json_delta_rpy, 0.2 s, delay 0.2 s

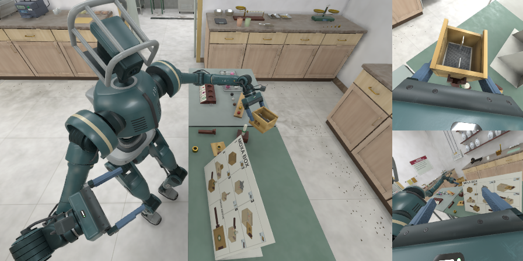R 330 -309 425, 34 94 -7, 91 -34 -22, 110. L 519 432 193, 65 -31 -69, -42 -91 1, 93. Base. Camera 581 -410 894, -32 59 -74, 87 50 2

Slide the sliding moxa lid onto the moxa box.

{"left": {"grip": 0.75}, "base": {"forward": -14.9, "left": 10.8, "turn_left": 3.1}}
